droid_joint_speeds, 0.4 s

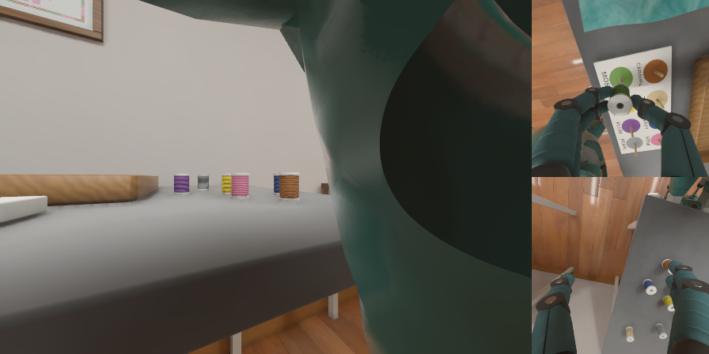R joints -63 88 136 117 -53 115 122, 279 -423 167, 0 0 -100, 0 100 0, 126, tips 0 -75 146, 12 74 147, -12 74 147. L joints 135 94 -62 125 -58 105 37, 392 249 105, 0 0 -100, 86 -51 0, 23, tips 0 22 145, 12 -18 146, -12 -20 147. Torso joints 239. Base. Head -43 0. Camera 149 -61 37, 74 -68 0, -68 -74 0

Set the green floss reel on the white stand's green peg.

[0.00, 0.00, 0.00, 0.00, 0.00, 0.00, 0.00, 0.00, 0.000, 0.000, 0.000, 0.000, 0.000, 0.000, 0.000, 0.000, 0.000, -0.04, 0.04, -0.01, -0.01, -0.04, -0.01, -0.07, 0.93, 0.000, 0.000, 0.000, 0.000, 0.000, 0.000, 0.000, 0.000, 0.000, 0.000, 0.000, 0.000, 0.000, 0.00, 0.00]
